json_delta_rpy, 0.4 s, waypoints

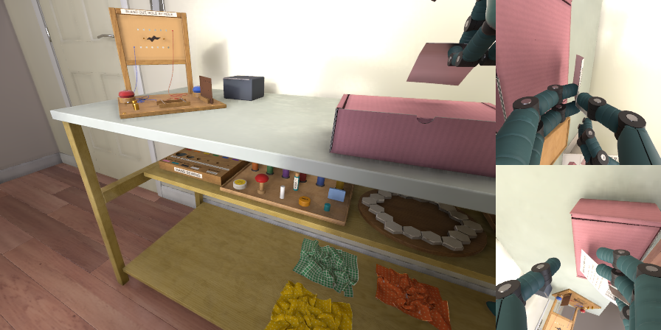R 663 -237 958, 32 38 -87, -95 12 -30, 44, tips 0 -31 146, 12 30 146, -12 30 147. L 600 -150 947, 88 -10 -47, 47 -4 88, 0, tips 0 7 143, 12 -8 145, -12 -3 144. Base. Head 17 25. Camera 183 27 936, 86 26 -43, 29 -96 0

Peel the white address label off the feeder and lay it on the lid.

{"right": {"position": {"x": 23.8, "y": 8.8, "z": -6.9}, "rotation": {"roll": 0.0, "pitch": 0.0, "yaw": -0.5}, "thumb": {"thumb_x": 0.0, "thumb_y": 0.4, "thumb_z": 0.3}, "index": {"index_x": 0.0, "index_y": 0.4, "index_z": 0.2}, "middle": {"middle_x": 0.0, "middle_y": -0.1, "middle_z": 0.1}}, "left": {"position": {"x": 3.0, "y": -0.8, "z": -17.9}, "rotation": {"roll": -2.0, "pitch": 0.3, "yaw": 2.2}, "thumb": {"thumb_x": 0.0, "thumb_y": -1.7, "thumb_z": -0.4}, "index": {"index_x": 0.0, "index_y": 0.4, "index_z": -0.2}, "middle": {"middle_x": 0.0, "middle_y": 1.4, "middle_z": -0.8}}, "base": {"forward": 0.3, "left": 0.0, "turn_left": 0.0}, "head": {"pan": -0.1, "tilt": 0.0}}
